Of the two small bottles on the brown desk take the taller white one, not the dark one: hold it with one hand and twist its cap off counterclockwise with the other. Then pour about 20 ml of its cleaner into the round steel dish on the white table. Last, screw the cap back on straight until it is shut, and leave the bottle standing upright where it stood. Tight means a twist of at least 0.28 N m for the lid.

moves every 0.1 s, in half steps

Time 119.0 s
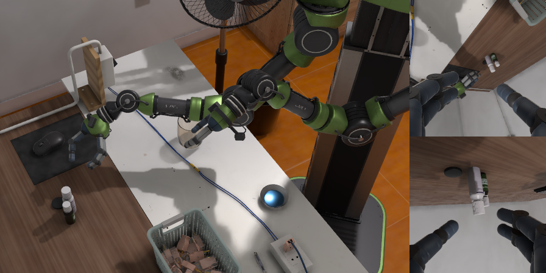C550 R416867529468543416592494462050t500466645i512533646m488533647e537839564 L502816511436577501462470413049t500534645i512467646m488467647e620820530

hold
hold
hold
hold
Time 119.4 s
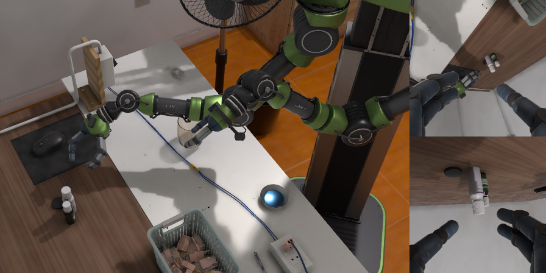C550 R416867529468543416592494462050t500466645i512533646m488533647e537839564 L502816511436577501462470413049t500534645i512467646m488467647e620820530

hold
hold
hold
hold
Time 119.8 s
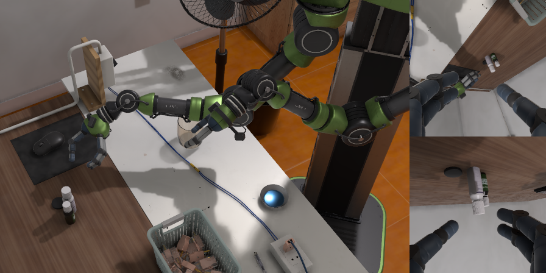C550 R416867529468543416592494462050t500466645i512533646m488533647e537839564 L502816511436577501462470413049t500534645i512467646m488467647e620820530

hold
hold
hold
hold
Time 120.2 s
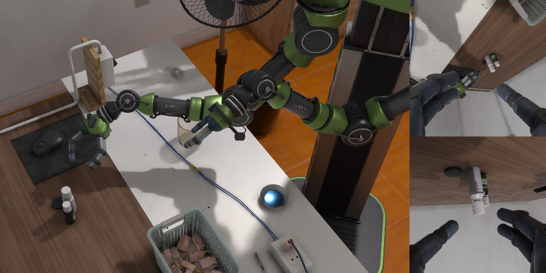C550 R416867529468543416592494462050t500466645i512533646m488533647e537839564 L502816511436577501462470413049t500534645i512467646m488467647e620820530

hold
hold
hold
hold
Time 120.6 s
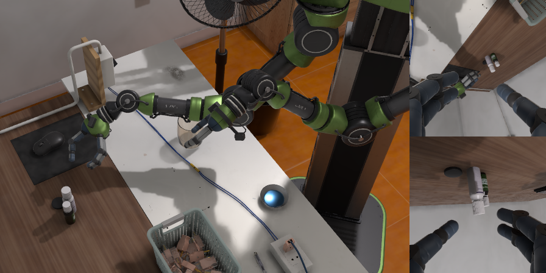C550 R416867529468543416592494462050t500466645i512533646m488533647e537839564 L502816511436577501462470413049t500534645i512467646m488467647e620820530

hold
hold
hold
hold
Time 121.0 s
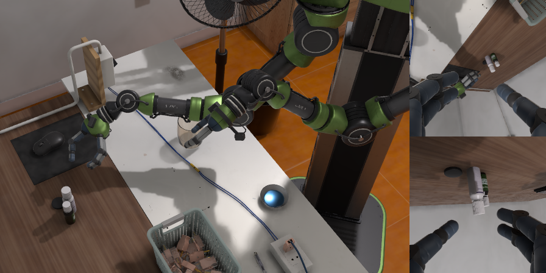C550 R416867529468543416592494462050t500466645i512533646m488533647e537839564 L502816511436577501462470413049t500534645i512467646m488467647e620820530

hold
hold
hold
hold
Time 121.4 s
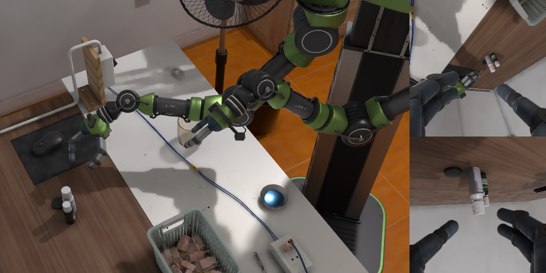C550 R416867529468543416592494462050t500466645i512533646m488533647e537839564 L502816511436577501462470413049t500534645i512467646m488467647e620820530

hold
hold
hold
hold
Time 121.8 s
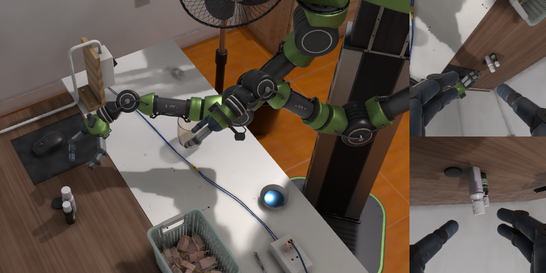C550 R416867529468543416592494462050t500466645i512533646m488533647e537839564 L502816511436577501462470413049t500534645i512467646m488467647e620820530

hold
hold
hold
hold
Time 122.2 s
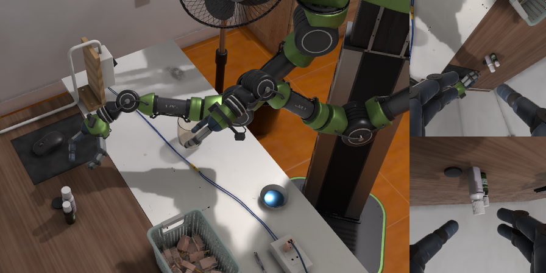C550 R416867529468543416592494462050t500466645i512533646m488533647e537839564 L502816511436577501462470413049t500534645i512467646m488467647e620820530

hold
hold
hold
hold
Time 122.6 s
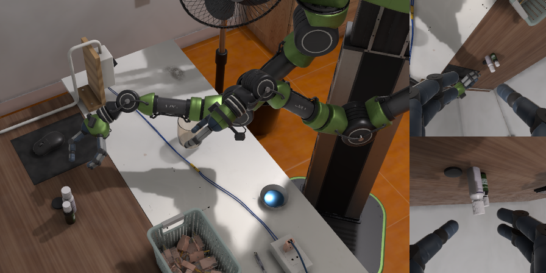C550 R416867529468543416592494462050t500466645i512533646m488533647e537839564 L502816511436577501462470413049t500534645i512467646m488467647e620820530

hold
hold
hold
hold
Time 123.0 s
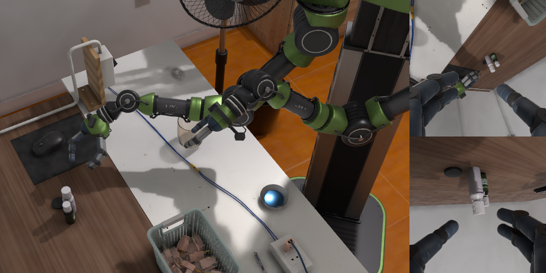C550 R416867529468543416592494462050t500466645i512533646m488533647e537839564 L502816511436577501462470413049t500534645i512467646m488467647e620820530

hold
hold
hold
hold
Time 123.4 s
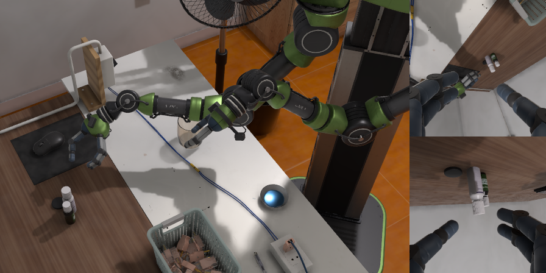C550 R416867529468543416592494462050t500466645i512533646m488533647e537839564 L502816511436577501462470413049t500534645i512467646m488467647e620820530

hold
hold
hold
hold
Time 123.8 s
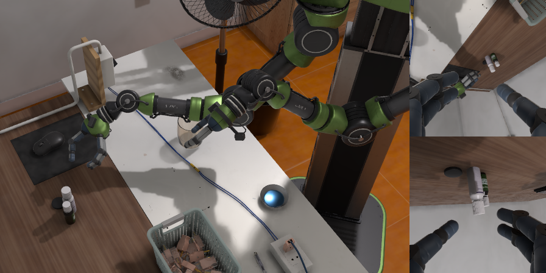C550 R416867529468543416592494462050t500466645i512533646m488533647e537839564 L502816511436577501462470413049t500534645i512467646m488467647e620820530

hold
hold
hold
hold
